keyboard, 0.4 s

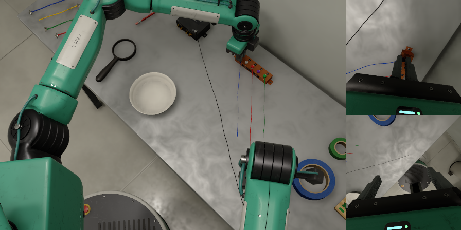R 104 836 165, 0 100 0, 8 0 -100, 110. L 113 1024 626, 0 100 -1, 59 1 81, 9. Camera 1062, -9 92 38, 99 10 0

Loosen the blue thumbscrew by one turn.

L> z15
